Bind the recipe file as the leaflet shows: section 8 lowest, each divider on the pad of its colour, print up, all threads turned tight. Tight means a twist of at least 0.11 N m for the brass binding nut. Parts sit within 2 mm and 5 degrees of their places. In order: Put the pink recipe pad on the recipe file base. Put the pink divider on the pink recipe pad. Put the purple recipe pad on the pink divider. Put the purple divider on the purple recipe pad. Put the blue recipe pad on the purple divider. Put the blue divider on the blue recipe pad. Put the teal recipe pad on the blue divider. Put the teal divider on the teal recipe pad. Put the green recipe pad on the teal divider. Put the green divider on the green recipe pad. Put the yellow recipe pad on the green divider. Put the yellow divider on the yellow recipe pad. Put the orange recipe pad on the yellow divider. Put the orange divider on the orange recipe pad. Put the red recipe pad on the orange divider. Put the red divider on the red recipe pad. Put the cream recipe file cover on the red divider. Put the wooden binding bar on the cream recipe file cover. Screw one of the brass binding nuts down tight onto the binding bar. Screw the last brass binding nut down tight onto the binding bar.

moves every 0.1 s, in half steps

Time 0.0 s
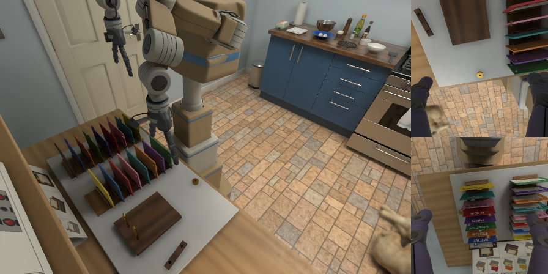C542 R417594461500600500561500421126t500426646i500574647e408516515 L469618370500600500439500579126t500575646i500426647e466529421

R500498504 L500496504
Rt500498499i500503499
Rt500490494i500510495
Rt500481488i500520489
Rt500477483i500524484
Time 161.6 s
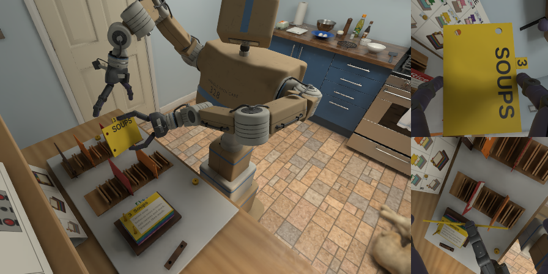C542 R424607405476596482528524593126t500408634i500591635e453544472 L434627390405524479470412537098t500558646i500444647e535587360

R532544500505464519500 L549538395481506462500
R531548498505456524500 L550540393480506459500
R529550497505452526500 L551542391479506455500
R529550499505452526500 L550544393478508452500
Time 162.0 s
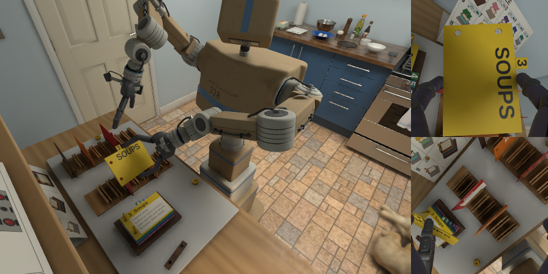C542 R429618405467591477495523597126t500408634i500591635e449544475 L444637368415547479449431551098t500558646i500444647e547581351

R526548500505452526500 L545544404477508452500
R526550500505450526500 L538544418475508449500e491470516
R526552500507450526500 L529540439474508446500
R523550501505452526500 L519536458474508446500
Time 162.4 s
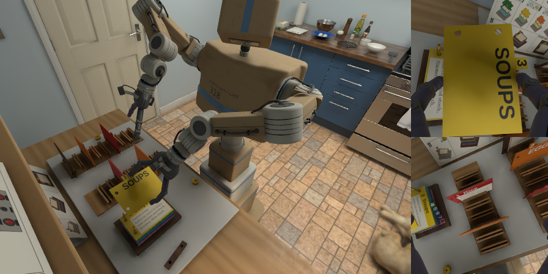C542 R435629404459585467458514589126t500408634i500591635e448546473 L453648349435571473433463564098t500558646i500444647e547575353

R522548500504458523500e502512479 L516534472475506449500
R517548500503466519500 L511528483477506456500
R517552500502472516500 L508526490484504470500
R513552501502478512500 L503526497492502484500
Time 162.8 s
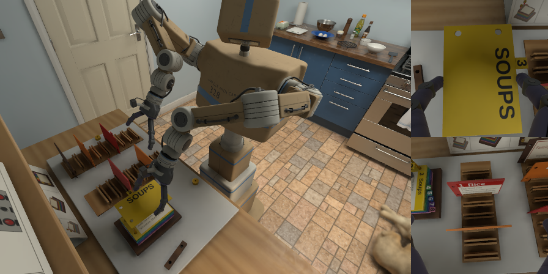C542 R438640403457580458434504575126t500408634i500591635e449549469 L456655344458583464429494570098t500558646i500444647e536575363

R510554502501486507500 L503524499
R506552500500492504500 L504520502
R504548502501496503500 L504516502
R504538502 L501514503
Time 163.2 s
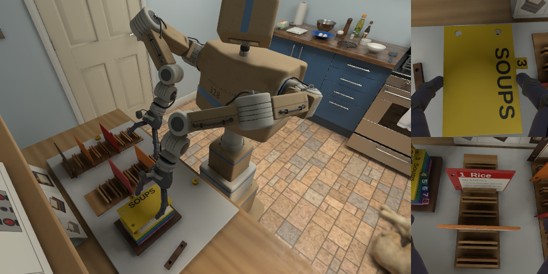C542 R439651403457579456429500570126t500408634i500591635e447556462 L456660344460584463429497571098t500558646i500444647e534578364

R503520503 L501508503
hold
hold
R502498501
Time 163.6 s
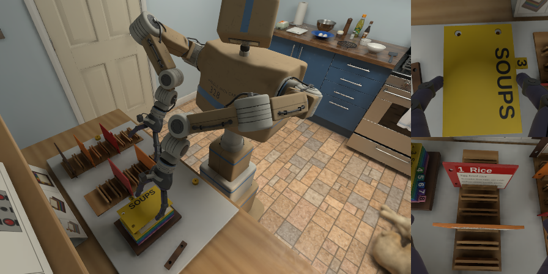C542 R439654403457579456428500570126t500408634i500591635e447558461 L456662344460584463429497571098t500558646i500444647e533579365

R502500501
R502510501 L501498503
R504522502e481532492 L501502503499498497500
R503534503e479542487 L503506503
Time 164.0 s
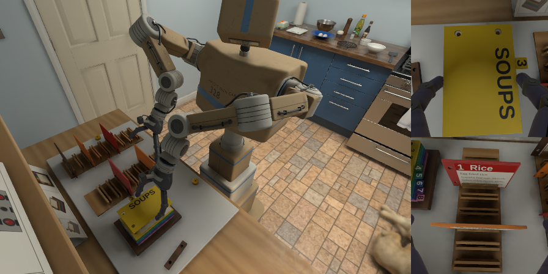C542 R439657403457579456428500570126t500408634i500591635e446561460 L456662344461584463429498570098t500558646i500444647e533580365

R500540504 L501510503
R501536503 L502514501
R504526502e486534492 L504514502
R504514502500498500500 L504508502
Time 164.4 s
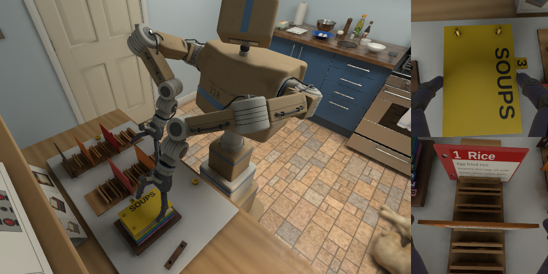C542 R439665403457579456428500570126t500408634i500591635e443568457 L456665344461584462429499570098t500558646i500444647e532582365

hold
hold
hold
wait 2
R500496500
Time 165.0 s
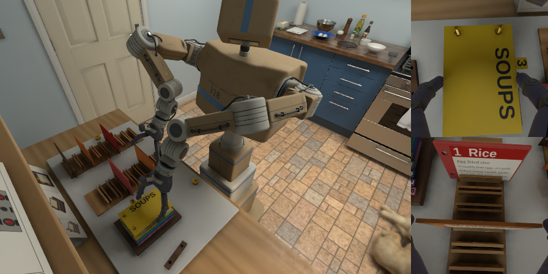C542 R439666403457579456428500569126t500408634i500591635e443569457 L456666344461584462429499570098t500558646i500444647e532582365

hold
hold
hold
R500496504t500512508i500489508 L503508503
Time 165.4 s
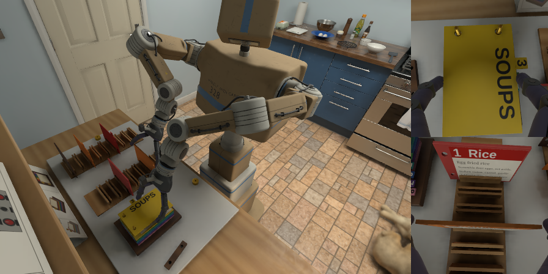C542 R439666403457579456428500569126t500408635i500591635e442569457 L456666344461584462429499570098t500558646i500444647e532582365

R498496504 L503520503
Rt500503503i500495504 L504524502
Rt500499499i500498500 L502522501
R501498503t500503501i500493502 L502512501
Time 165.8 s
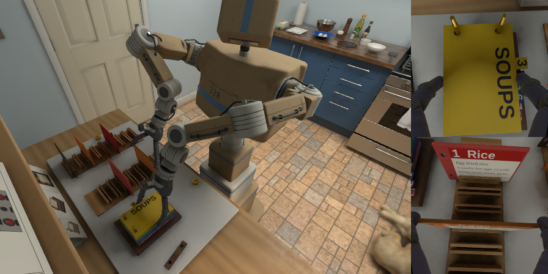C542 R438665403457579456428500569126t500414639i500585639e442569458 L456671344461584462429499570098t500558646i500444647e531585365

Rt500506502i500492503
Rt500508504i500492504
hold
hold
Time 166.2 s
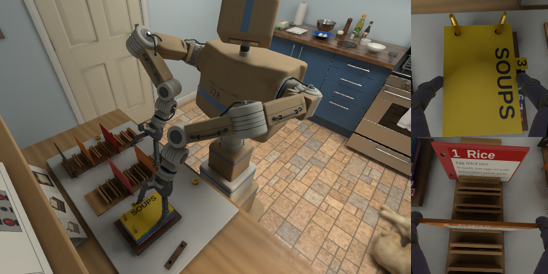C542 R438665403457579456428500569126t500416640i500584640e442569458 L456672344461584462429499570098t500558646i500444647e531586365

Rt500505503i500492504 L503498503
hold
hold
R501484503 Lt500495500i500508500
R502468501 L502496501t500498500i500503500
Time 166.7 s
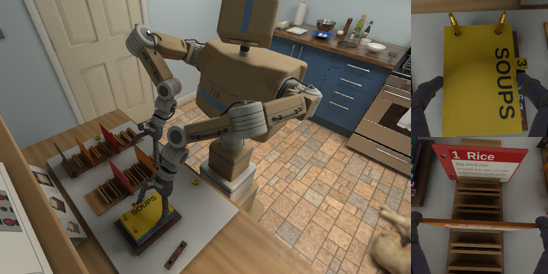C542 R438664403458579456428500569126t500416640i500584640e442568458 L456672344461584462429498570098t500559646i500444647e531586365

R502458501 L502494501t500501500i500499500
R504450502 L504490502t500503500i500497500
R504438502 L504476502t500505500i500495500
R502424501 L503454503502500501500t500513500i500486500
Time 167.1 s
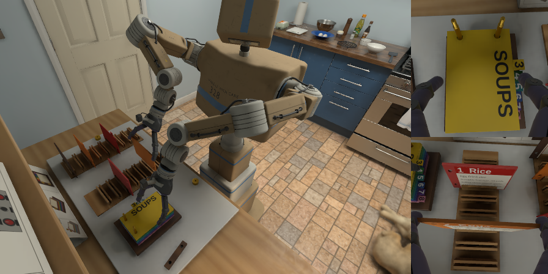C542 R438652403457579456428500569126t500416640i500584640e443561463 L456668344461584463429498570107t500563646i500440647e531584365

R502408501500502500500 L501424509506500507500t500508500
R500396500499504497500 L499402519508498516500t500506500i500492500
R494402498497518490500e516452541 L497398533514494529500t500501500
R488420497496534483500 L495410545520492541500
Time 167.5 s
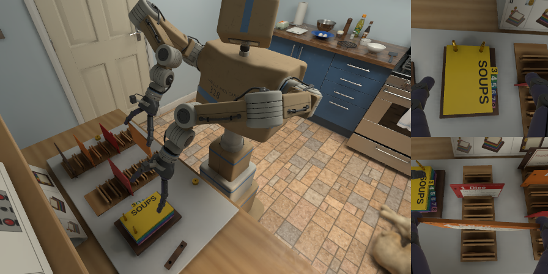C542 R437633403457580458434504575126t500416640i500584640e445549472 L455649350449580468429482568126t500572646i500429647e538574361

R485442494496542479500 L493422549524492547500
R481458492495546474500 L492430553525492549500
R479468494495548474500 L491436555525492549500
R478470495495548474500 L489438558526494547500
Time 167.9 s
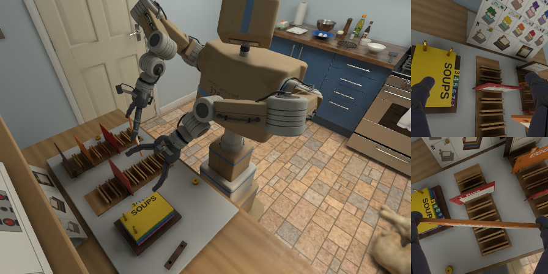C542 R433624402461587470466516592126t500416640i500584640e447547473 L452634361425562477438446557126t500572646i500429647e549572353

R480470496495548476500 L487440564525494549500e519516480
R482470497495548476500 L486446572523492548500
R479470498493548475500e518498483 L478458590524492547500
R477470497493548475500e521498480 L472472607521494543500
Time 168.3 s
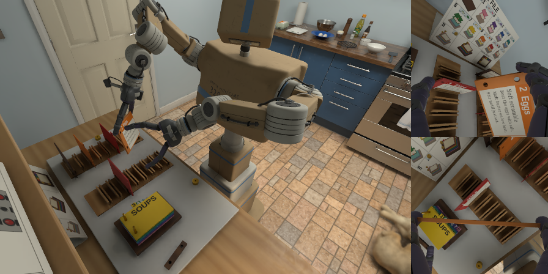C542 R428619401469593479504523597126t500416640i500584640e449548470 L447624377409537481458419542126t500572646i500429647e549575351

R479470498494542478500 L469488615518494535500
R484474498495538481500 L466500611514496529500
R489482500497528486500 L462498584509498521500
R494488500497518490500 L462492551504498512500
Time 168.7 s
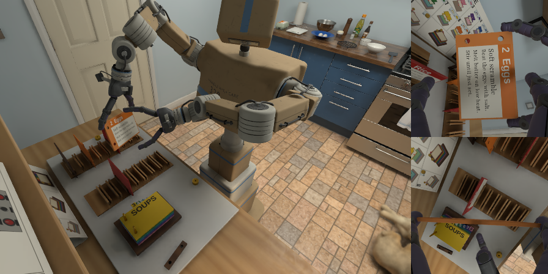C542 R425614400477596483531524592126t500416640i500584640e452548466 L438622396404522481473410534126t500572646i500429647e535584360

L464492524
R501496503500502500500 L467496506501500503500
L471500497
L478502495
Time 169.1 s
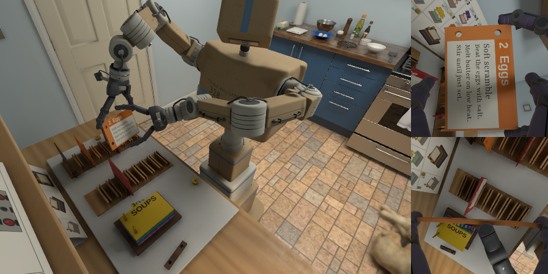C542 R425614400477596483533524591126t500416640i500584640e452549466 L431622397404520480474409533126t500572646i500429647e531584366

L490500498
L499498502
hold
hold
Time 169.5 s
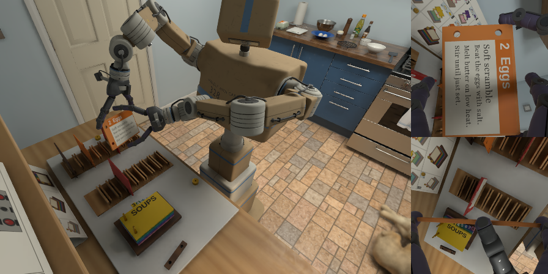C542 R425614400477596483533524591126t500416640i500584640e452549466 L430623397404520481474409533126t500572646i500429647e530584367

hold
R504498502
hold
R506500502
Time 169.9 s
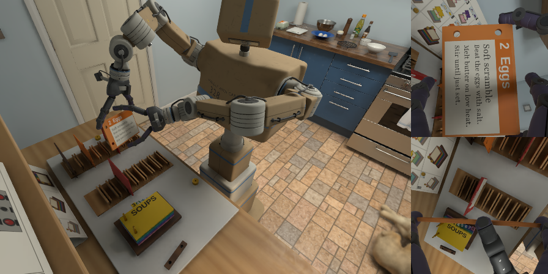C542 R425614400477596483533524591126t500416640i500584640e452549466 L430623397404520481474409533126t500572646i500429647e530584367

hold
R503498503
hold
hold
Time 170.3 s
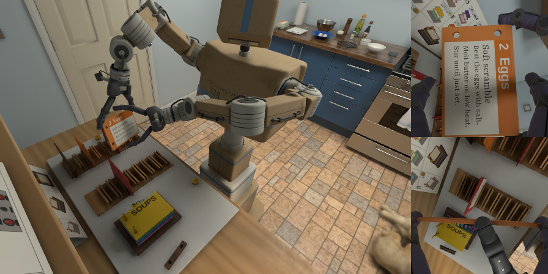C542 R425614400477596483533524591126t500416640i500584640e452549466 L430623397404520481474409533126t500572646i500429647e530584367

L504500500500502500500t500488500i500512500
Lt500487500
L504498500t500489500i500511500
L504498500t500501500i500501500
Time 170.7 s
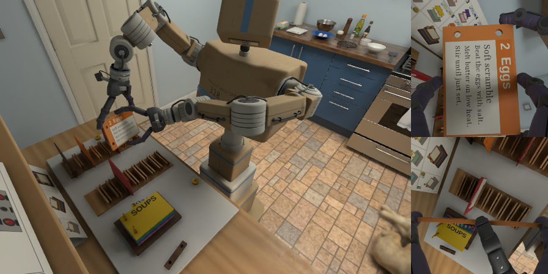C542 R425614400477596483533524591126t500416640i500584640e452549466 L430623397404520482475409533101t500559646i500441647e531583366

Lt500499501i500506501
Lt500498501
Lt500495500i500507501
Lt500494500i500507500
hold
Lt500494500i500507500
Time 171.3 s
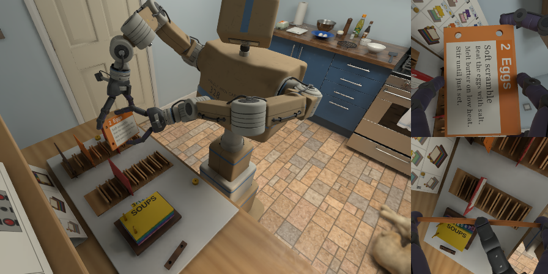C542 R425614400477596483533524591126t500416640i500584640e452549466 L430623397404520481475409533098t500559646i500444647e531583366

Li500508500
hold
Li500507501
Lt500496501i500505501
Rt500504502i500494503
Rt500501501i500498501 Lt500495501i500508501
R503496503t500499499i500501499 Lt500494501
Rt500497498i500503498 Lt500493500i500509500
R503494503t500495497i500505497
Rt500496497
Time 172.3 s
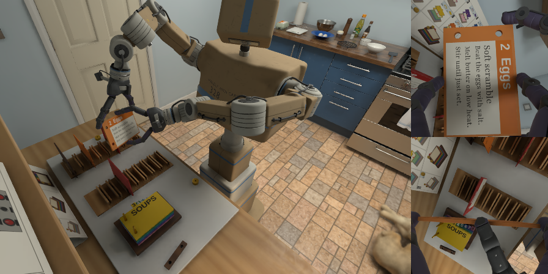C542 R425614400477596483533524591126t500412638i500587638e452549466 L430623397404520482475409533098t500558646i500444647e531583366

R503492503t500496497
R499478508i500502499
R496464516i500501499 L505498498501500498500
R496468526500498500500t500499499i500501499e506482517 L511504483497502492500
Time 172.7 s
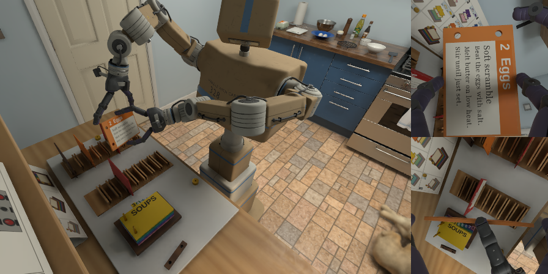C542 R424610401477596483533524591126t500409635i500590636e453547467 L430623397404521482474409533098t500558646i500443646e531583366

R490484535501494503500i500501499e494480530 L520512461493504486500
R469510533502480512500 L532524431486504475500
R450532523504468517500 L541534411484506465500
R437542517505462519500 L546540398482506460500
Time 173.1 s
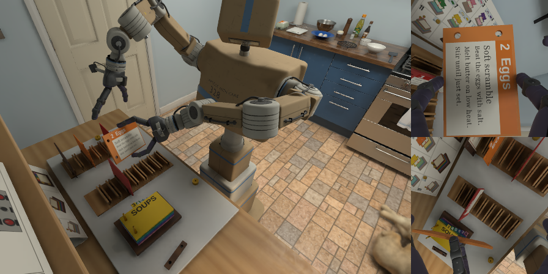C542 R417611407473594481518524595126t500408634i500591635e448545475 L436629383408535482460418542098t500558646i500444646e539579358

R434540514504462521500 L547542394482506460500
R433540516504462523500e452532523 L547542394479508457500e537474478
R432540518504460523500e442542526 L547544396478508452500e523472492
R430540519504460523500e441548528 L542542407477508450500
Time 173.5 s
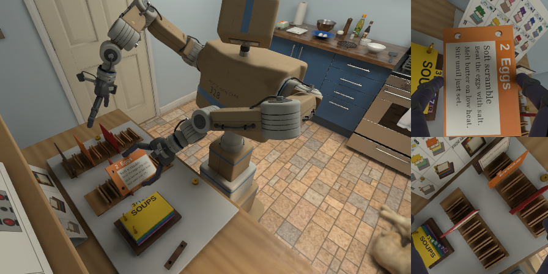C542 R402621410465590475486521597126t500408634i500591635e438550481 L447640360422560480441441555098t500558646i500444646e547574353

R430538519504462521500e447548528 L535542424475508449500
R432540518504462521500 L528542442474508446500
R430538517504462523500e459544531 L521536459476506447500
R432538518504462523500e459552533 L515532474477506452500
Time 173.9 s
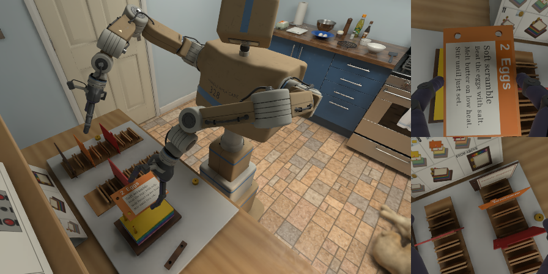C542 R386629413459585468457513589126t500408634i500591635e428559488 L453650346448581472429477566098t500558646i500444646e540571360

R430542517504462523500e458560535 L511530483479506457500
R438548516502464520500e461566532 L507528492486504471500
R447556513501468518500e469562524 L506526496491502485500
R464564509501478513500e478554512 L505522498e484530507
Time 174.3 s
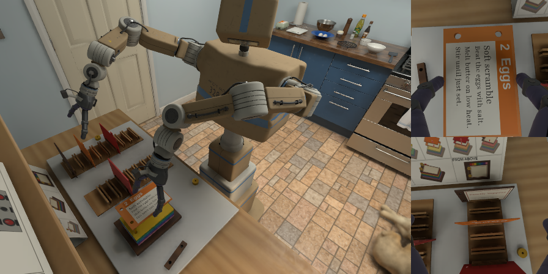C542 R372641416457580459434503575126t500408634i500591635e420572495 L455657344466587464429501570098t500558646i500444646e530575370

R479568504501484509500 L507518499e491530496
R490560503 L505516498500500500500
R498546504 L504514502
R504522502499500502500 L503506503
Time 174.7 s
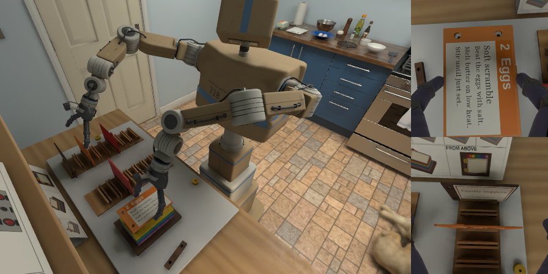C542 R368654416457579456429500570126t500408634i500591635e418580496 L455661343467587464429502570098t500558646i500444646e530579370

hold
hold
hold
L504498500
hold
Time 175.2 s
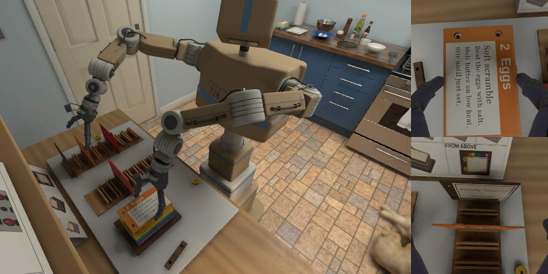C542 R368655416457579456429500570126t500408634i500591635e418580496 L455661343467587464429502570098t500558646i500444646e529579370

hold
R503494499 L506498500
hold
R504494500
L504496500
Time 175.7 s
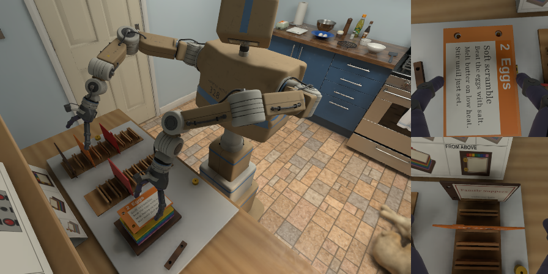C542 R368654416457579456429500570126t500408634i500591635e418580496 L455662343467587464429502570098t500558646i500444646e530579369

hold
R504504500 L504498500
R504514500 L502500501501500498500
R504526502 L502504501
R504538502 L502508501
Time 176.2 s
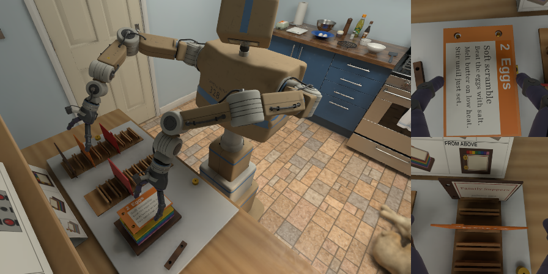C542 R368658416457579456429500570126t500408634i500591635e417582495 L455662343467587464429502570098t500558646i500444646e529580370

R504540502 L504510502
R504530502500498500500 L504512502
R504516502 L506508500
R504506502 L506502500
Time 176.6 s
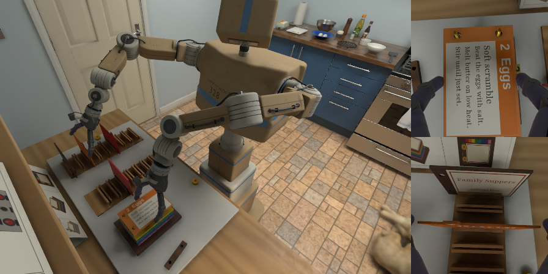C542 R368665416457579456428500569126t500408634i500591635e417586494 L455665343467587464429502570098t500558646i500444646e529582370

hold
hold
R501496503t500512508i500488508 L504508502
R498498504t500503502i500496503 L504518502
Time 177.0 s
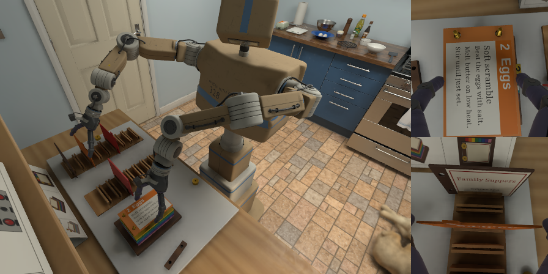C542 R368665416457579456428500570126t500411636i500589637e417586494 L455666343467587464429502570098t500558646i500444646e528582370

Rt500503502i500497502 L504520502e494528500
Ri500499500 L504518500e497528497
Rt500505503i500493504
Rt500507504i500489505
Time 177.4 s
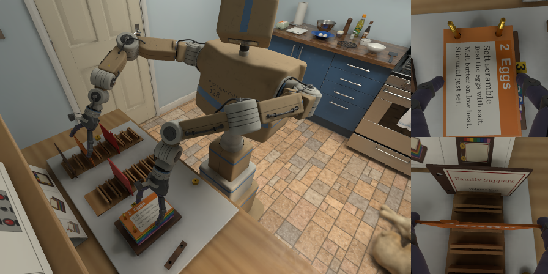C542 R367666416457579456428500570126t500414638i500585639e417586494 L455670343467587464429502570098t500558646i500444646e528586369

R504494502 L504496502
Rt500506503i500490504
Ri500492504
hold
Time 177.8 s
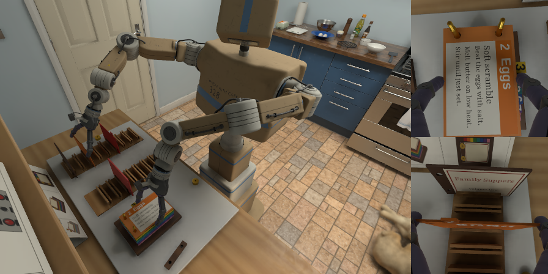C542 R367665416457579456428500570126t500415639i500583640e417586495 L455670343467587464429502570098t500558646i500444646e528586369

hold
R504482502 Lt500497501i500505501
R504466502 Lt500501500i500500501
R504454500 Lt500502500i500498500
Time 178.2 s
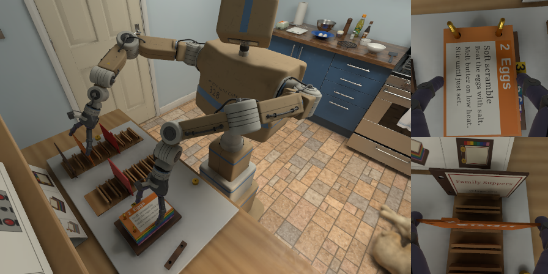C542 R367662416457579456428500569126t500416640i500583640e417584495 L454670343467587464429502570099t500559646i500443647e528586369

R504448500 L506492500t500504500i500496500
R504430502 L504474500t500510500i500489500
R504412502 L504454502501498503500i500487500
R504398500 L504426512504498510500t500508500
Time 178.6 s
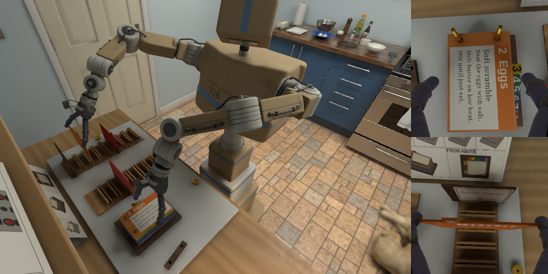C542 R367649416457579456428500569126t500416640i500583640e418577497 L454665343467587464428502570119t500568646i500432647e529583369

R507390499501502498500 L502404520510496519500
R527396492499514493500 L500404532515494532500
R552410484497526486500 L497416544521492543500
R574436476498538480500 L494426552523492548500
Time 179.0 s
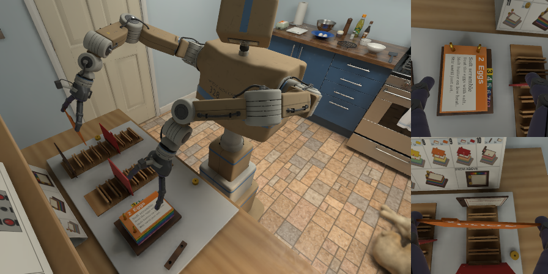C542 R372628415457580458435505576126t500416640i500583640e422566495 L453646350449581470428479566126t500572646i500428647e540572360

R589460473497546475500 L493432553523490548500
R594476471495550474500 L493436553523490548500
R598478471496552472500e546468428 L492436557523492550500
R598478471496552472500e560460427 L492440562522492552500
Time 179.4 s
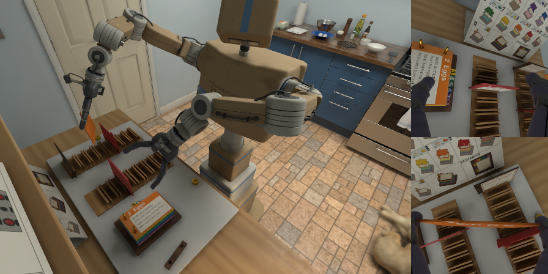C542 R391621410460587470467517593126t500416640i500583640e430559483 L450632362425562478438444555126t500572646i500428647e550572353

R598476471494552472500e565460431 L488446571523492550500
R596478472494552472500e569464435 L481460589522492548500
R593478473496550472500e572470441 L472474605521492545500
R585480476495546474500e562482448 L469492613517492537500
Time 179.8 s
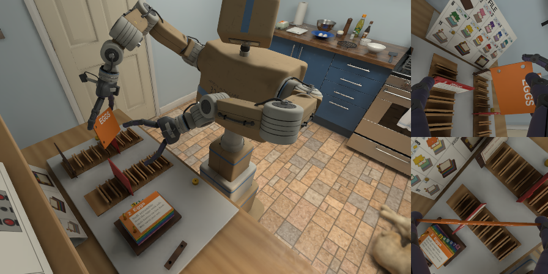C542 R411617403469593480507524597126t500416640i500583640e444551471 L445623379409536480459418541126t500572646i500428647e546578353

R575480481496540477500i500490504e550492456 L467500612513494531500
R557486487497530481500e540496466 L463498586509496521500
R538490492498520488500 L459494553504498512500
R519494497498510495500 L463494522
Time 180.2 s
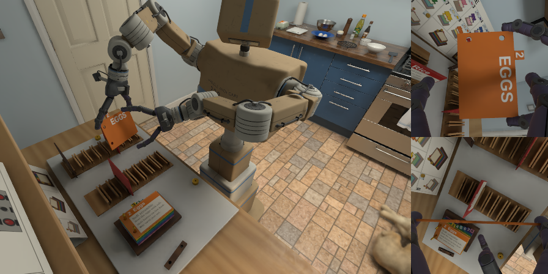C542 R423614400477596484533523592126t500415639i500583641e453549465 L437622397405523479471410533126t500572646i500428647e533585363

R509496499499502497500 L467496506
L473500498
L477502497
L487500499
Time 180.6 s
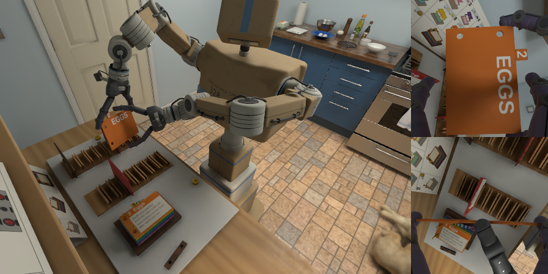C542 R424614400478596484534523591126t500415639i500582641e453549465 L430623397405522479472410533126t500572646i500428647e530584367

hold
hold
R504498502 L504496500
hold
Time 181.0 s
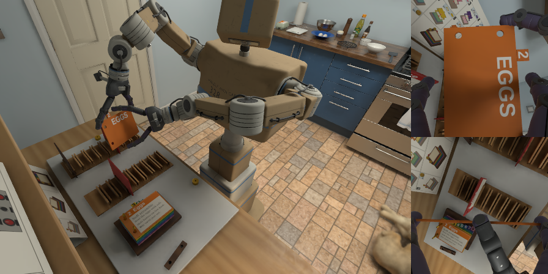C542 R424614400478596484534523591126t500415639i500582641e453549465 L429623397405522479472410534126t500572646i500428647e530584367

hold
R503500503
L501496503
hold
